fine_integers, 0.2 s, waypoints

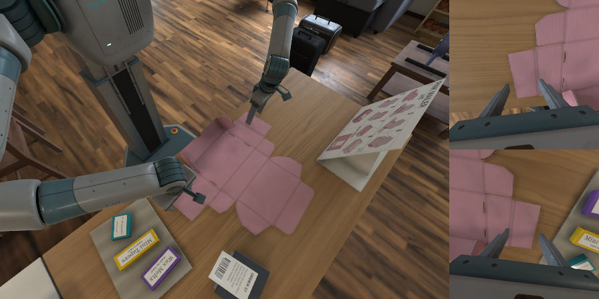R 526 -239 38, -14 6 -99, 0 -100 -6, 80. L 525 234 37, -14 -6 -99, 0 -100 6, 80. Base. Camera 785 -344 740, -31 43 -85, 79 61 2
52604,-23871,3757,-30766,-71,2192,8004,52486,23431,3741,30735,-65,-2189,7979,0,0,0

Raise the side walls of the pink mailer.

52700,-23932,3517,-30751,-117,2144,8004,52557,23521,3484,30727,-98,-2160,7979,3,-3,0
